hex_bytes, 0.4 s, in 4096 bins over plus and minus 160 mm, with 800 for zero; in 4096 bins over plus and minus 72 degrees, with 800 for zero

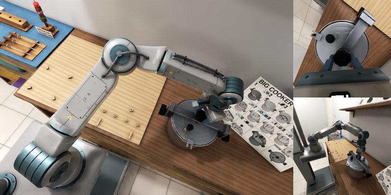R 311 631 250, 0 100 0, -27 0 96, 52. Base. Camera 1626, 10 88 46, 99 -11 0

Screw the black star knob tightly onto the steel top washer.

7FF7FF8238008008009DD800800800
